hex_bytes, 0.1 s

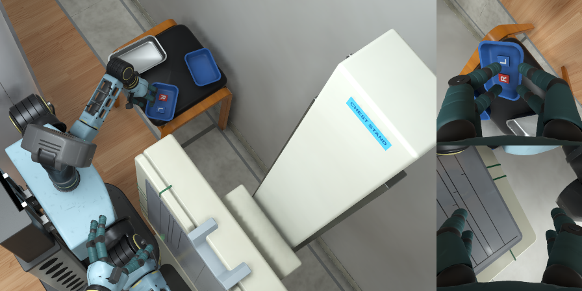R -89 1320 229, 26 34 91, -79 -47 40, 112, tips 19 -66 131, 19 66 131, -19 66 131, -19 -66 131. L -68 1925 831, 38 92 -6, -91 38 14, 21, tips 19 19 131, 19 -18 131, -19 -18 131, -19 19 131. Camera 2484, 9 94 33, 100 -10 0

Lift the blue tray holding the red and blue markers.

8008008008008008000008008008008008008008008008008008008007F683F8947FA7F7803CE6800800800800800800800800800800800800
